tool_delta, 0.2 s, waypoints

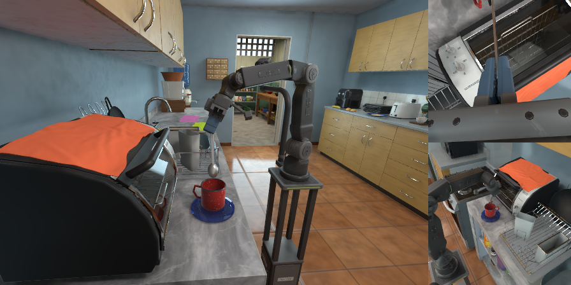R -11 167 645, -40 81 -44, 8 -44 -89, 2. Camera 1353, 1 32 95, 100 -2 0

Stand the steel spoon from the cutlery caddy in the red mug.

R512488524500500500498
